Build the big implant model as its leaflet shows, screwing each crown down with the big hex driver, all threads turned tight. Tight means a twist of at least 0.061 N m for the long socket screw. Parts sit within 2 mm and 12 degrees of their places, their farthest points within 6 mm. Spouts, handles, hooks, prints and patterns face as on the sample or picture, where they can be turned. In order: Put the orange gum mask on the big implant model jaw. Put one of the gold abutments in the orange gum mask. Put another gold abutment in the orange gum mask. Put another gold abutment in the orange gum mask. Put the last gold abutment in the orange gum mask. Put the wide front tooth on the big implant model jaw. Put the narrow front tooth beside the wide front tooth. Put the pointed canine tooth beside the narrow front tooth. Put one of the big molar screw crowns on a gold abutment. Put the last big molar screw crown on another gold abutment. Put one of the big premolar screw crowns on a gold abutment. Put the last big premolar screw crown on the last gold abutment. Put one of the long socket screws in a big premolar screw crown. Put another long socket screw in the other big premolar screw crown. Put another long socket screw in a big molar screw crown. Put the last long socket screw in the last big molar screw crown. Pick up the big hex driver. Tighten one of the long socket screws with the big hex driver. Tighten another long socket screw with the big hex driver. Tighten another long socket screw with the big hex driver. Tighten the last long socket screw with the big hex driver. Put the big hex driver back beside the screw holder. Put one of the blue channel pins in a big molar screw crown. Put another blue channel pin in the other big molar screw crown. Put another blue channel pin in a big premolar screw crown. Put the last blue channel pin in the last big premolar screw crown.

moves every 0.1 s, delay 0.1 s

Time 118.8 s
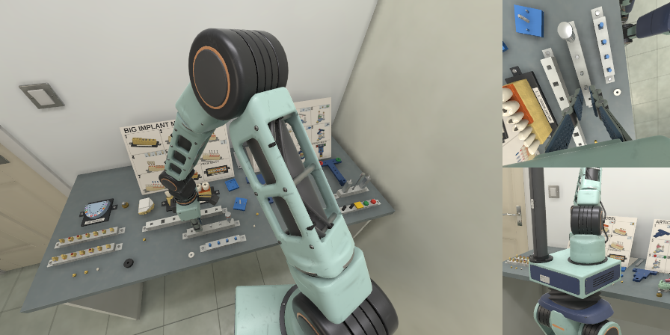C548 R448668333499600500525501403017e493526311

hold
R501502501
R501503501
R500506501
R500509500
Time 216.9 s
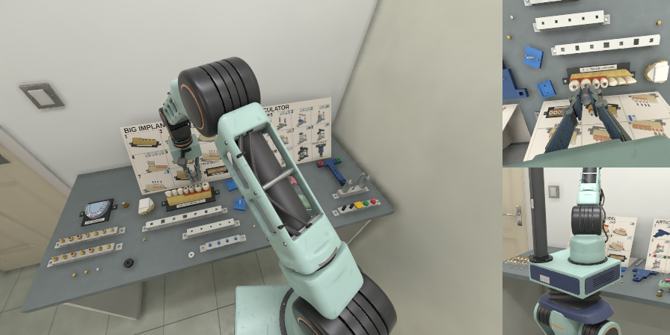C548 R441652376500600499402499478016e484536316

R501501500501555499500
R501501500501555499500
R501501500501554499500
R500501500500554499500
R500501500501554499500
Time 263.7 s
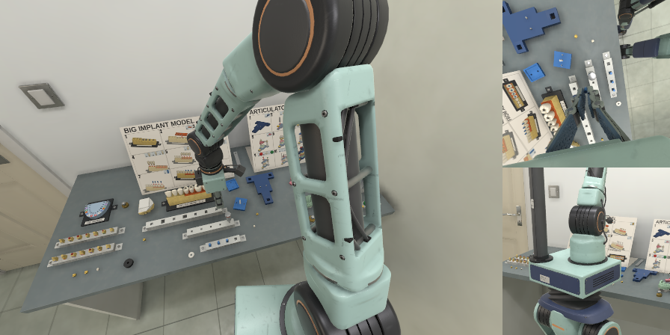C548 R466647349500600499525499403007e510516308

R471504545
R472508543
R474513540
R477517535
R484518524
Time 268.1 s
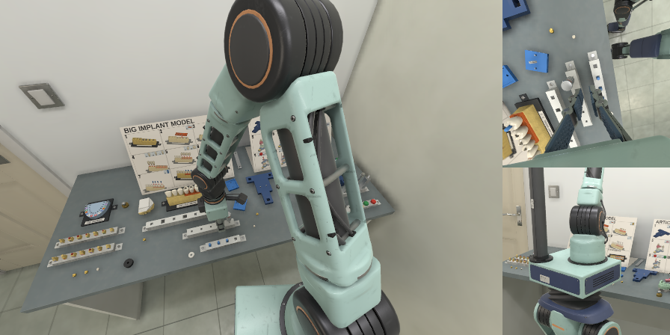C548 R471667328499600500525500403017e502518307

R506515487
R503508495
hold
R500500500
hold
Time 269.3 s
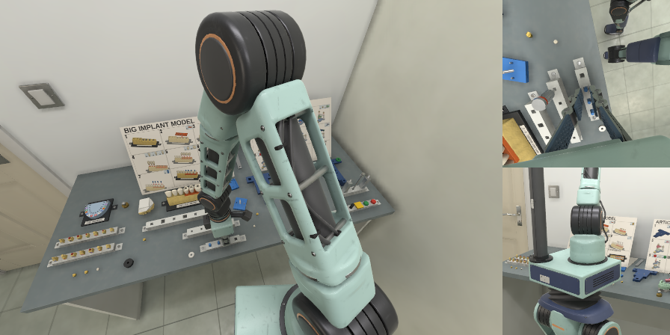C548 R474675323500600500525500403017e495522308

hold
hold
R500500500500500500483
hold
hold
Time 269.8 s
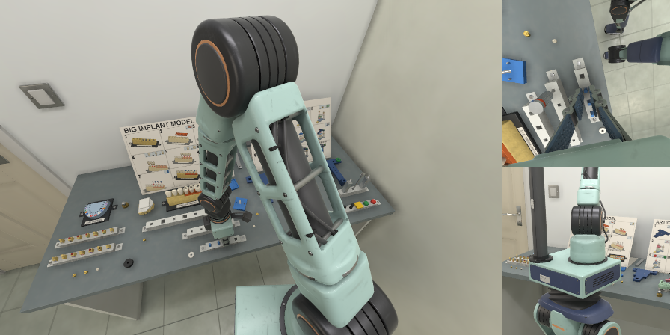C548 R474676323500600500525500403008e495522308

hold
hold
hold
R500494500
R499489502
R494484509
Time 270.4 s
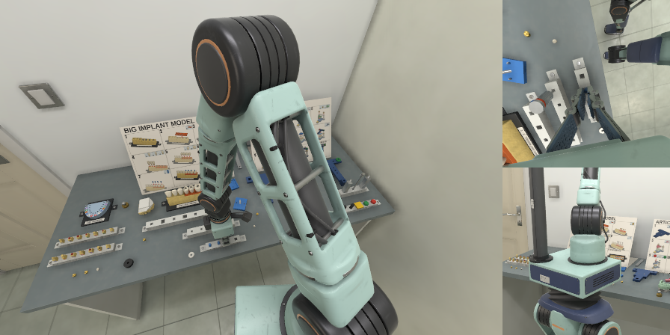C548 R474674323500600500525500403007e497521307

R488482518
R481481529
R476482537
R474484540
R473486541
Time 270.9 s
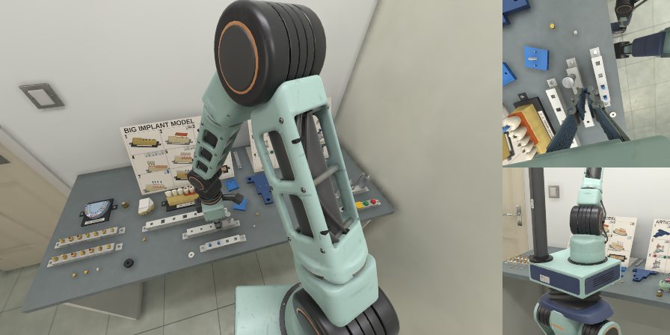C548 R465665337501600500525500403007e502521311

R473488541
R473489542
R473490542
R473490542
R474492540
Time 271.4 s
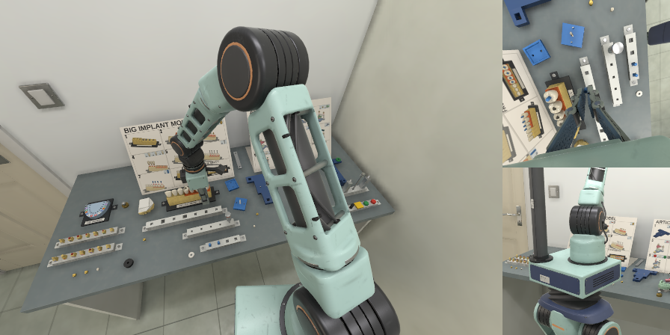C548 R450658360501600499525499403007e499530320

R476494537
R482498528
R488500518
R494501509
hold
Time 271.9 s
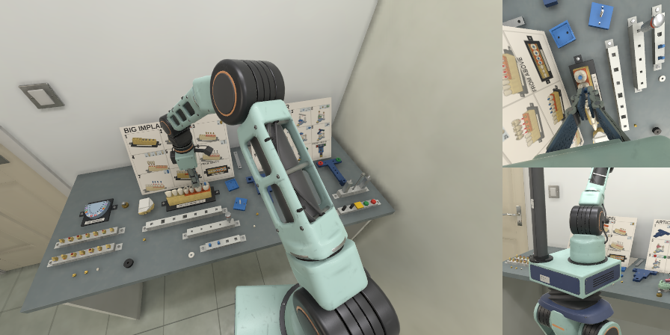C548 R440656375500600500525500403007e495539325

R500500500501500500500
hold
hold
R500501500
R500503500500500501500
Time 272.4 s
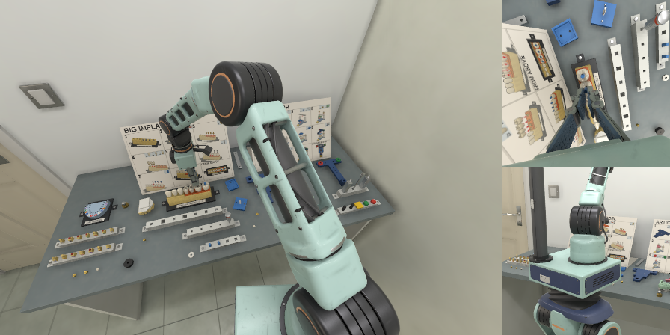C548 R440656375500600501525501403007e494539325

R500506500
R500509499
R500510499
R500510500
R500508500
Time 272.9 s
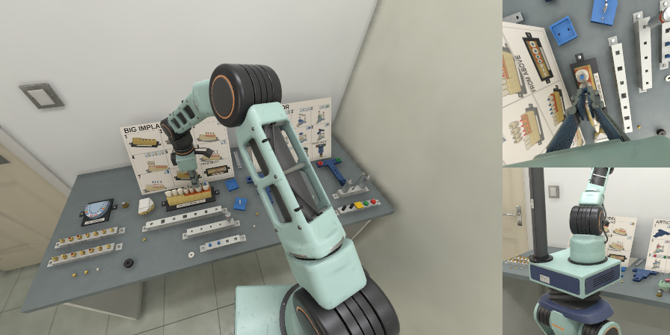C548 R440660375500600501525501403007e494540326

hold
hold
R500503500
R500500500499500500510
hold
hold
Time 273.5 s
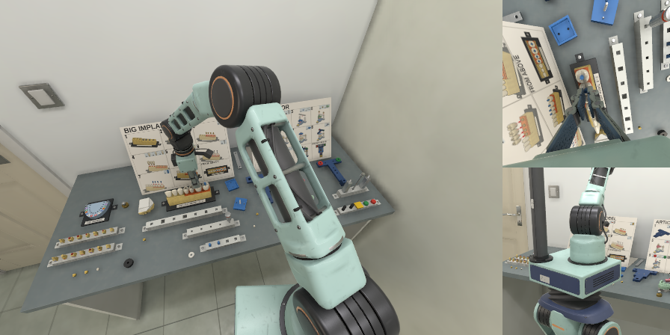C548 R440660375500600500525500403011e494541326

R500499500
hold
hold
hold
R500495500
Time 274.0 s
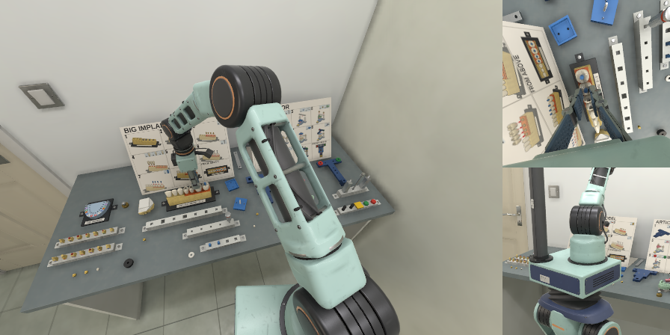C548 R440660375500600500525500403017e494540326

R501490500
R504489500
R509492498
R516497482
R522503463
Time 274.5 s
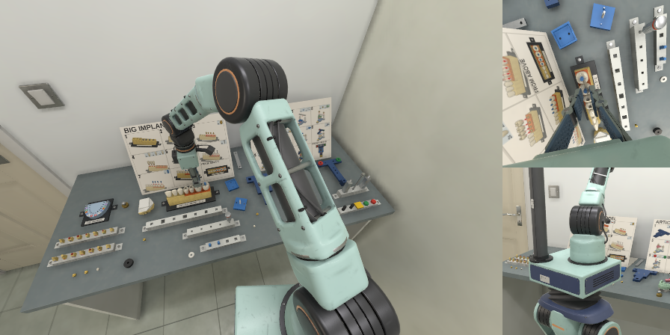C548 R444656372500600500525500403017e497535323

R524507452e507472477
R524509451
R522511452
R522512453
R521515451
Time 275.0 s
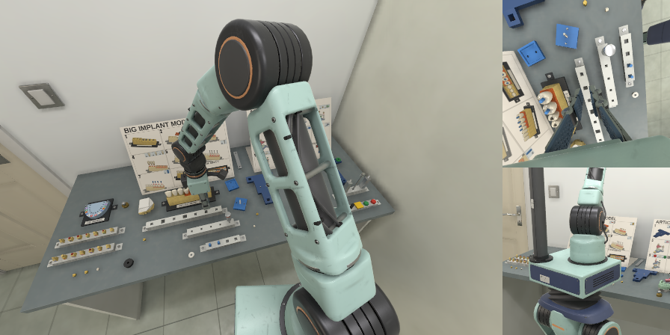C548 R457661346499600501525501403017e500523312

R519516452
R518518456
R515519459
R511517468
R506513480
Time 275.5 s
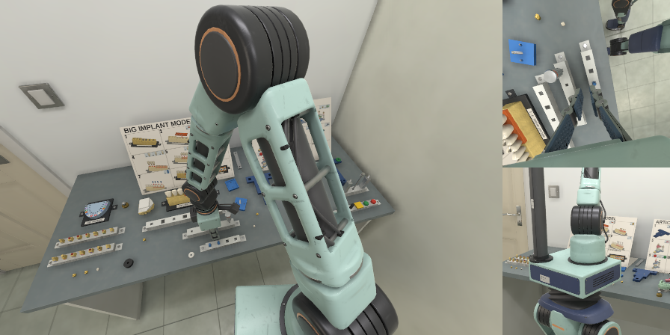C548 R465671323499600501525501403017e495520305

R503507491
hold
hold
hold
R500502501
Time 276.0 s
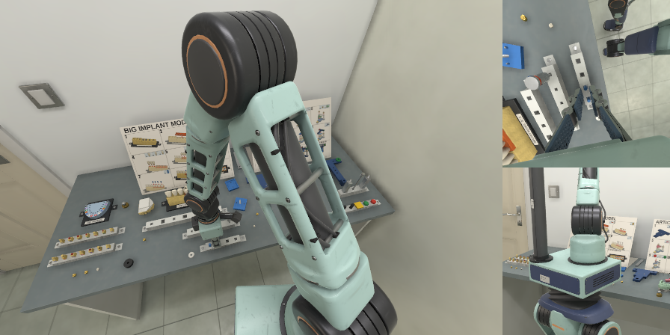C548 R466672321500600500525501403017e494521305

R500504501
R500508500
R500510500
R500507500
hold
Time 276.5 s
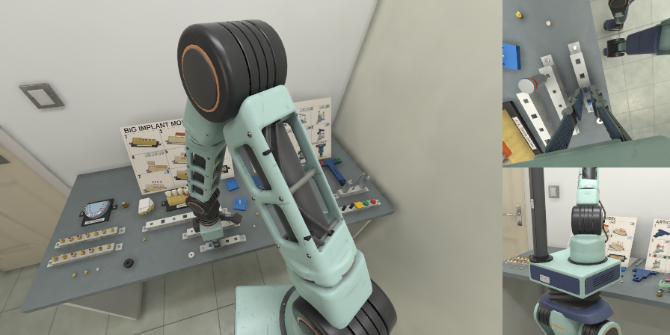C548 R466676321500600500525500403017e491523307

hold
R500500500500501500483
hold
hold
hold
hold
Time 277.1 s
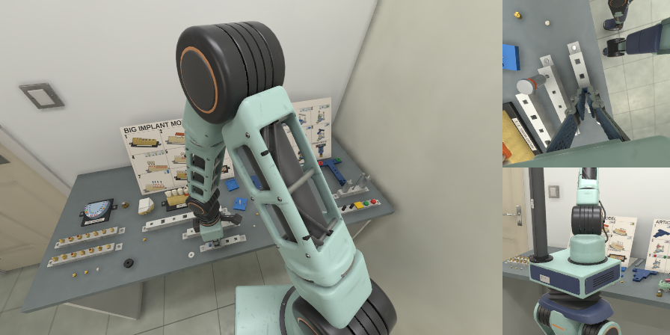C548 R466676321500600500524500403007e491523307

hold
R500495500
R499489501
R494484509
R488481518
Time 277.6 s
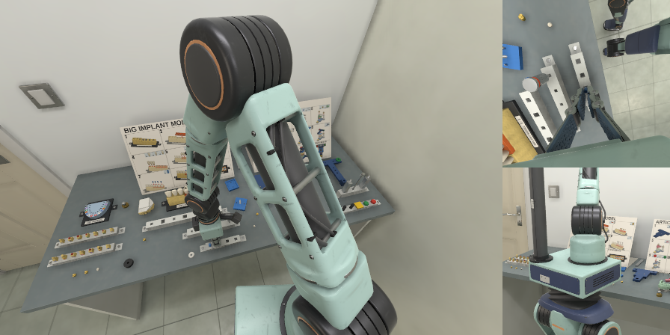C548 R465672323499600501524501403007e494521306

R483481529
R477482537
R475485541
R474486542
R474488541
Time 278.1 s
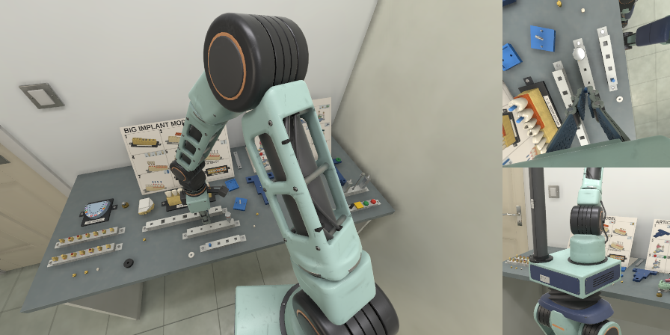C548 R453662342500600500524500403007e498524312

R474489542
R474490543501500500500
R474490542
R474492540
R476494537
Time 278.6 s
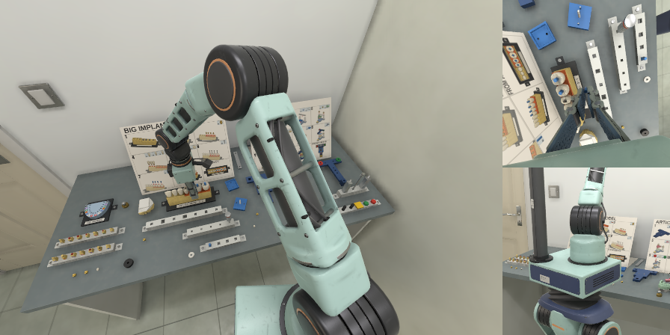C548 R439657365501600500524499403007e494534321

R482498528
R489500518
R495501509
hold
R500500500
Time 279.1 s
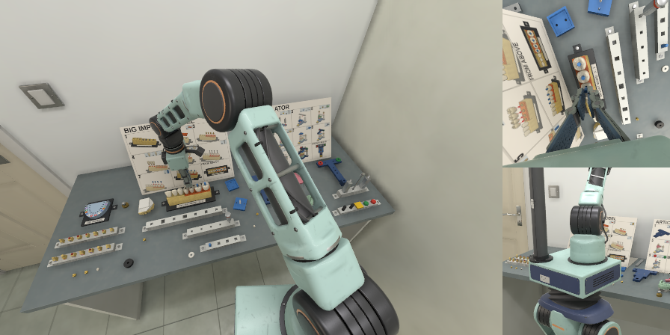C548 R434656374500600500524500403007e491541325

hold
hold
R500501499500500501500
R500503499501500501500
R500506499
R500509499
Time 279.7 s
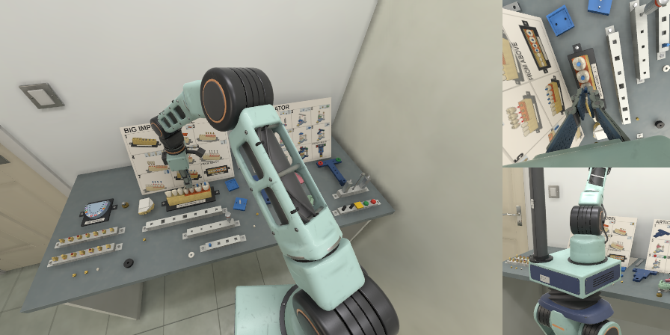C548 R434657373499600501524501403007e491541324

R500510500
R500510500
R500508500
hold
hold
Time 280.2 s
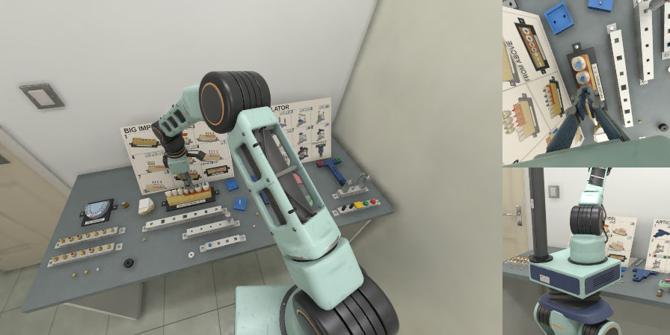C548 R433660374499600502524502403007e490542325

R500503500
R500500500500500500510
hold
R501499500
hold
hold
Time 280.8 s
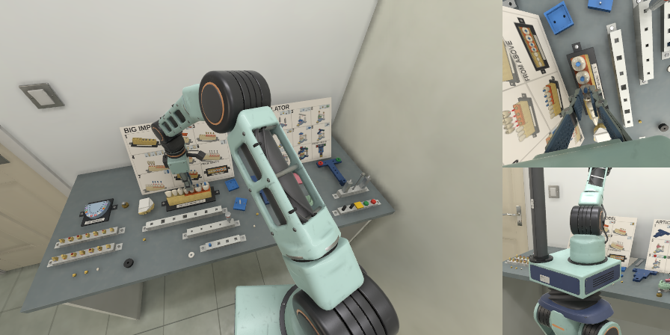C548 R434660373499600502524502403017e490542325

hold
R500495500
R500491500
R503489500
R507492498499500500500
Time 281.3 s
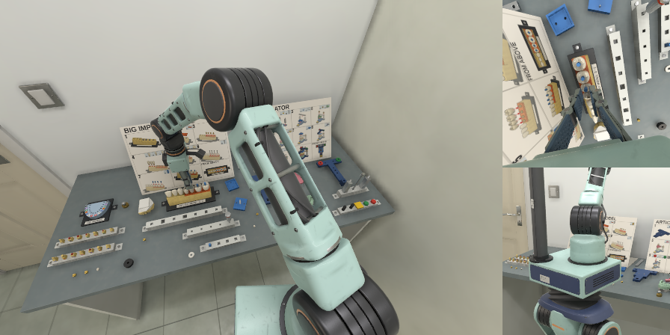C548 R434656373499600502524502403017e491540324

R515497481
R521503462
R523506452
R522509451
R521512451
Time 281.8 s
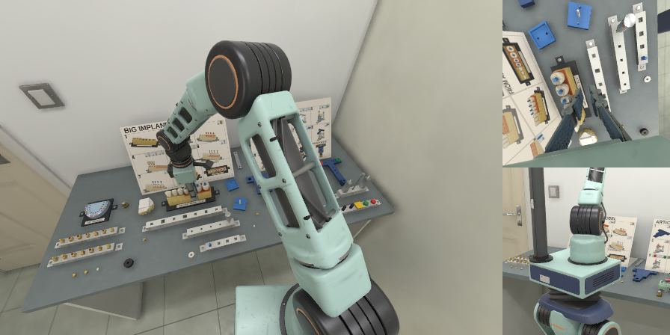C548 R444658355499600501524502403017e496528316

R521513451499499499500
R520514452
R520516452
R518519454
R515519459499500499500
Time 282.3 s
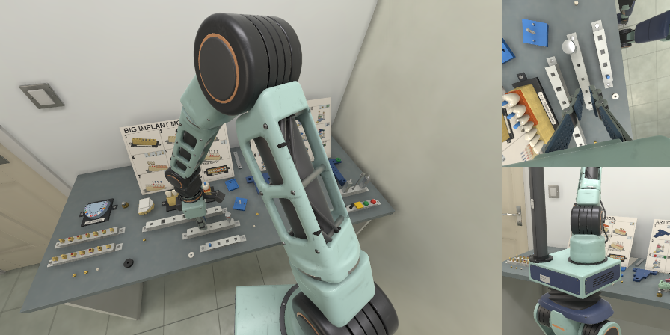C548 R455667329499600501525501403017e495521307

R510517469
R506513480
R503507490
hold
hold
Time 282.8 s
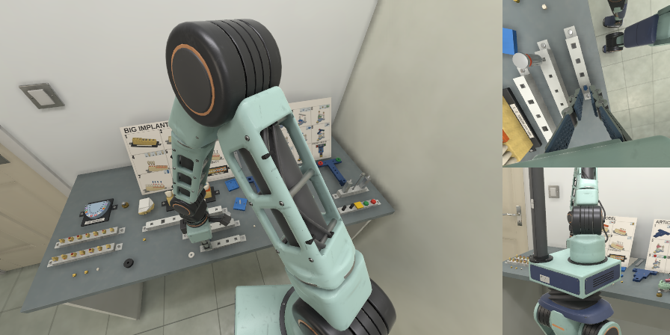C548 R458672319500600501525501403017e490522304

hold
R500501501
R500504501
R500508501
R500510500
R500507500
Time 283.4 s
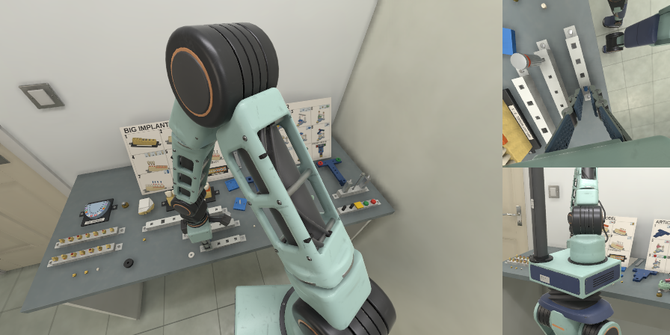C548 R458675319500600500525500403017e488524306

hold
hold
R500500500500500500483
hold
hold
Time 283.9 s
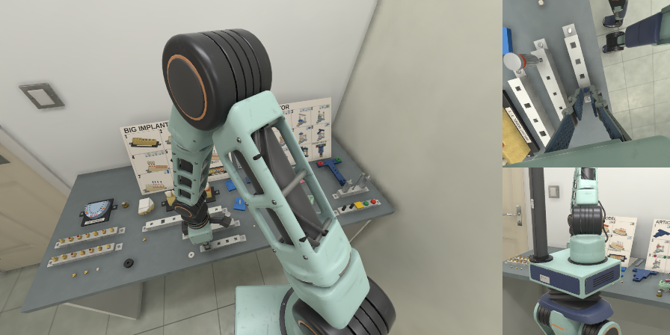C548 R458676319500600500525500403008e488525306

hold
hold
hold
R500495500
R499489502
R494484510
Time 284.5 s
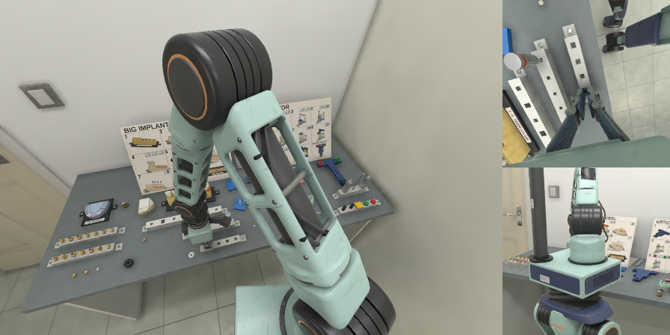C548 R458674319500600500525500403007e489523305

R489483519
R483484530
R478484538
R476485541e502508512
R476486542
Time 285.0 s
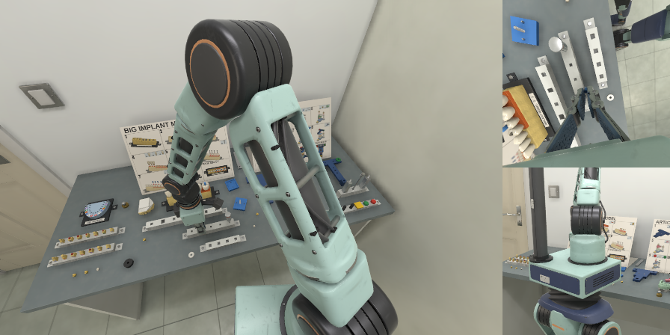C548 R450665334500600500525500403007e494524310

R476487542
R476488543
R476489542
R476489542
R478491540
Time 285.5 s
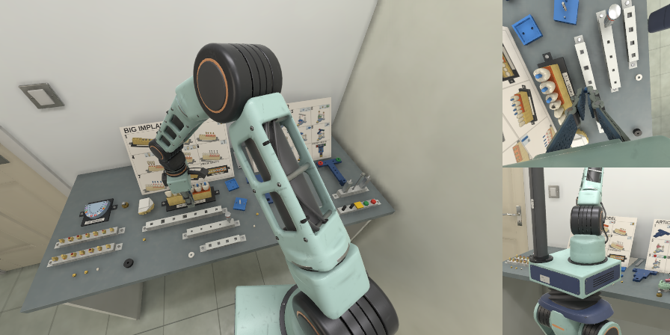C548 R437658357500600499525499403007e491534319

R479493537
R484497528
R489500518
R495501508
hold
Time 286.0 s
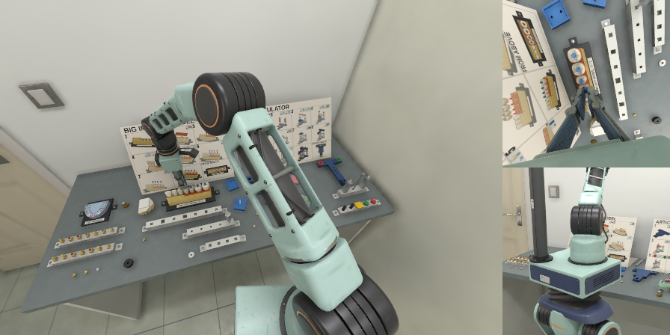C548 R429656372500600500525500403007e487543324

hold
R500500500
hold
R500501500501500500500
R500503499501500501500
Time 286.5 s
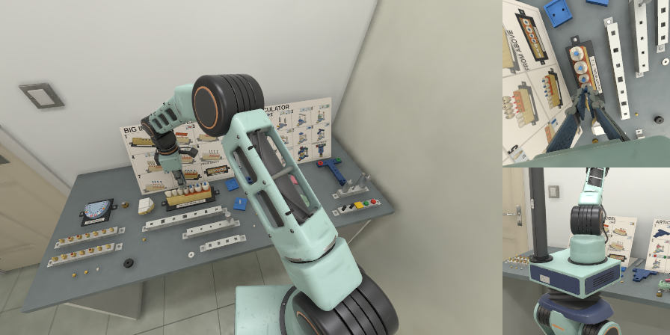C548 R428656372500600501525501403007e487543324

R500506499
R500509500
R500511500
R500510500
R500507500
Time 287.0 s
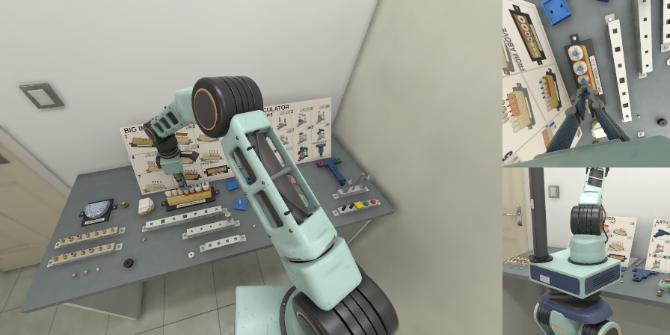C548 R428660372499600501525501403007e487544325

R500506500
hold
hold
R500503500
R500500500500500500510
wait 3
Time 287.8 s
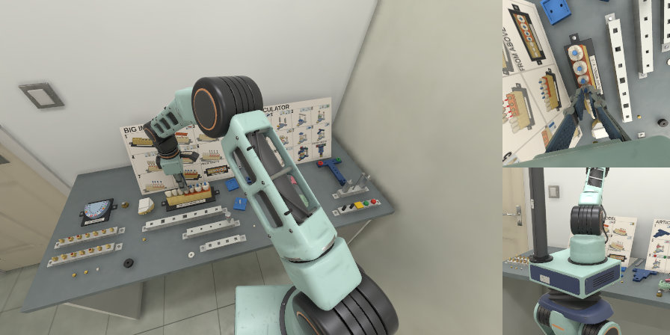C548 R428660372499600501525501403017e487544324

hold
hold
R500495500
R500489499500500500540
R499482495500500500540
R497477489500500500540
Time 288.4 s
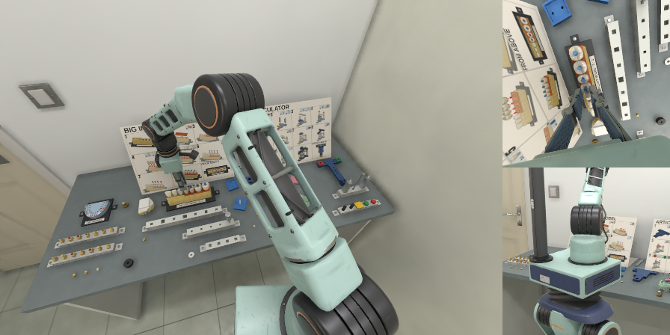C548 R428655371499600501525501403024e488541323

R492472478500500500540
R490472469499500499534
R489474465
R490480467
R493488474
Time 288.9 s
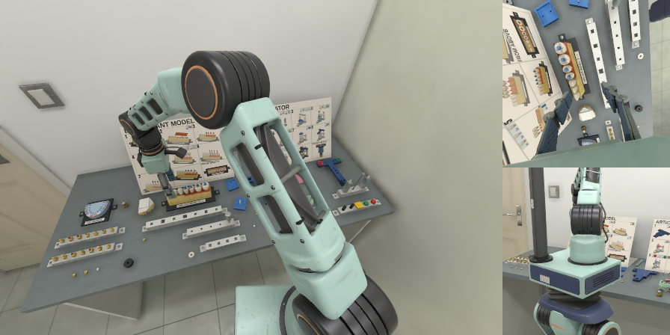C548 R423642356499600501525501403070e488530313

R495495482
R497499491
R499500497499500500500
hold
hold
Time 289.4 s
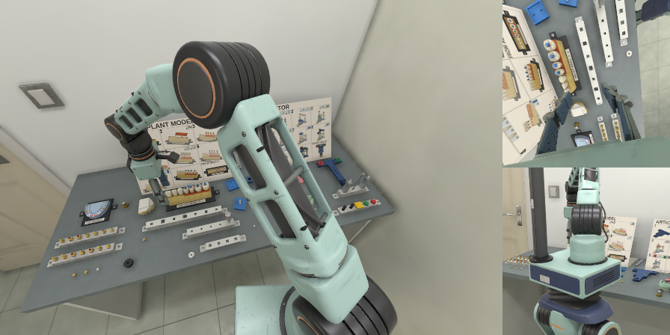C548 R422640351500600500525501403070e488528311

hold
hold
hold
hold
hold
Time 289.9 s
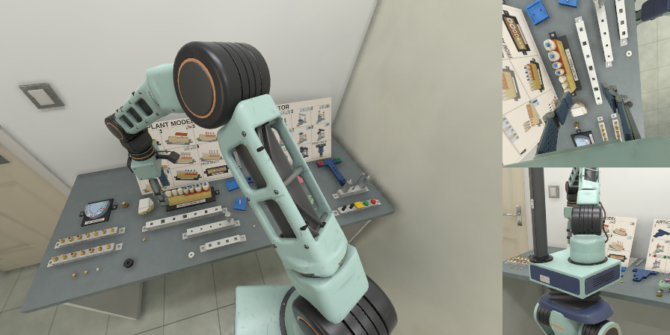C548 R422640351500600500525500403070e488528311

hold
hold
hold
hold
hold
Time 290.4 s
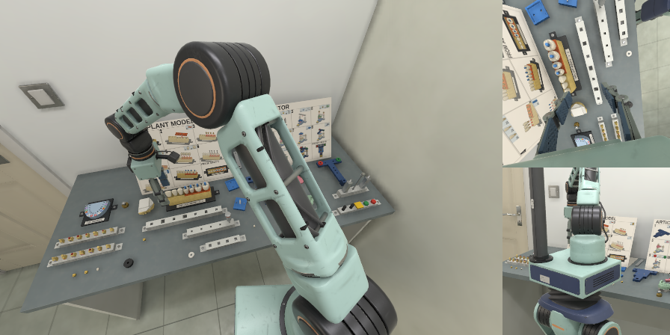C548 R422640351500600500525500403070e488528311

done
